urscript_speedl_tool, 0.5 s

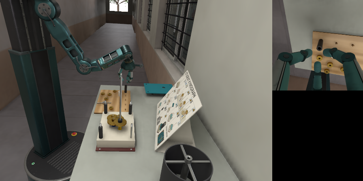R -43 474 1131, -10 99 13, -39 8 -92, 30, tips 0 -23 152, 20 12 153, -20 12 152. Base. Camera 586, 3 44 90, 100 -6 0

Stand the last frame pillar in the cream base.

speedl(in_tool([0.010, 0.006, 0.068, 0.00, 0.02, 0.00]), a=5)
rq_move(204)
set_thumb([0.000, 0.000, 0.000])
set_index([0.000, 0.000, 0.000])
set_middle([0.000, 0.000, 0.000])
set_base([0.000, 0.000, 0.000])
